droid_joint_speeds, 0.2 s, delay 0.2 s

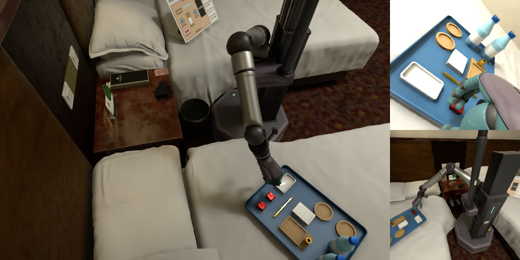R joints -57 65 34 67 1 32 -59, 132 648 605, 0 -1 -100, -59 81 0, 30, tips 15 24 125, 24 69 126, 7 69 125, -10 40 66, -22 40 59. Torso joints 434. Base. Camera 476 1063 1546, -5 -59 -80, -100 10 -1

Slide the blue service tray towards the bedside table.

[-0.01, 0.01, 0.00, -0.02, 0.00, 0.01, 0.01, 0.69, 0.000, 0.000, 0.000, 0.000, 0.000, 0.000, 0.000, 0.000, 0.000, 0.000, 0.000, 0.000, 0.000, 0.000, 0.000, 0.000, 0.000, 0.000, 0.00]
